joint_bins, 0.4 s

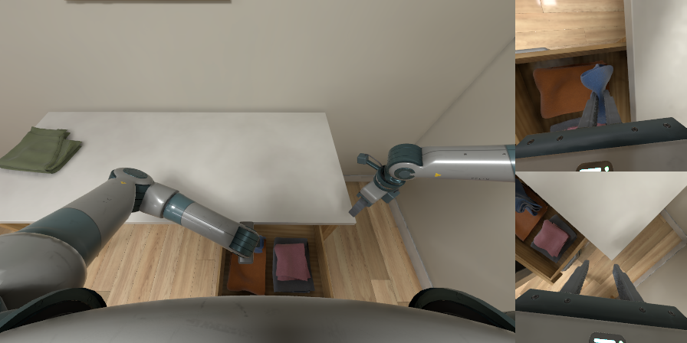R joints 87 65 -121 126 -113 63 33, 424 -356 981, 0 1 -100, 55 -83 -1, 58. L joints 52 18 -117 115 26 -82 25, 353 36 806, 25 0 -97, 97 0 25, 14. Torso joints 914. Base. Head 0 55. Camera 128 -2 1628, 57 0 -82, 0 -100 0

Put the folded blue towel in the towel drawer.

128 128 128 128 128 128 128 115 117 125 122 129 111 120 136 17 128 128 128 128 128 128
